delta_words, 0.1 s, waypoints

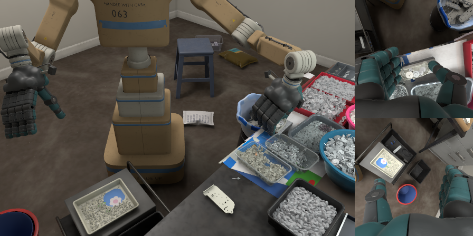R -449 583 707, 23 88 -43, -25 -37 -89, 156, tips 0 -96 181, 43 93 184, 14 93 184, -14 93 184, -43 93 184. L 379 688 841, -6 99 13, 87 -1 49, 79, tips 0 55 180, 43 -51 184, 14 -51 184, -14 -51 184, -43 -51 184. Camera 1457, 0 63 78, 100 0 0

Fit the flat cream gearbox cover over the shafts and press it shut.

R left 1t500500500i500500500m500500500r500500500l500500500 L right 0 close 14t500487499i500505500m500505500r500504499l500505499
